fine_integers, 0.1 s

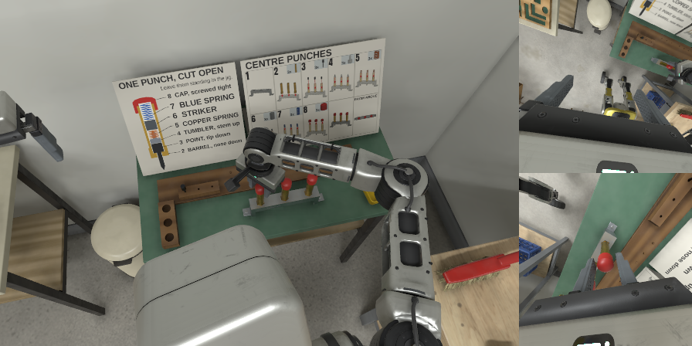R 493 -138 152, 0 0 -100, 80 59 0, 37. L 472 254 540, 0 0 -100, 0 -100 0, 110. Base. Camera 102 -10 1024, 44 -14 -89, -31 -95 0
49319,-13761,15232,14143,28024,63,3679,47234,25438,53972,31415,11,8,11000,0,0,0

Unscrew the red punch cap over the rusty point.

49309,-13792,15243,20494,23767,36,3679,47205,25420,54006,31417,20,9,11000,6,-2,3
